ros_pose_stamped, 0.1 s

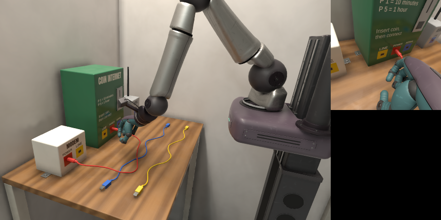R 547 133 74, 32 26 -91, 67 -75 2, 10, tips 17 29 107, 18 65 107, 6 43 74, -10 40 66, -21 39 59. Camera 182 748 464, 27 -90 -34, -95 -31 6
pose: {position: {x: 0.5475, y: 0.1333, z: 0.0740}, orientation: {x: -0.912, y: -0.351, z: -0.202, w: 0.066}}
gripper: {position: 0.0098}
thumb: {thumb_x: 0.0172, thumb_y: 0.0294, thumb_z: 0.1066}
index: {index_x: 0.0175, index_y: 0.0651, index_z: 0.1074}
middle: {middle_x: 0.0065, middle_y: 0.0432, middle_z: 0.0742}
ring: {ring_x: -0.0101, ring_y: 0.0401, ring_z: 0.0658}
little: {little_x: -0.0210, little_y: 0.0395, little_z: 0.0592}

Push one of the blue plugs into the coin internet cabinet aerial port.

pose: {position: {x: 0.5190, y: 0.1930, z: 0.0691}, orientation: {x: -0.872, y: -0.445, z: -0.185, w: 0.082}}
gripper: {position: 0.0097}
thumb: {thumb_x: 0.0180, thumb_y: 0.0292, thumb_z: 0.1063}
index: {index_x: 0.0175, index_y: 0.0650, index_z: 0.1074}
middle: {middle_x: 0.0057, middle_y: 0.0438, middle_z: 0.0737}
little: {little_x: -0.0207, little_y: 0.0395, little_z: 0.0593}
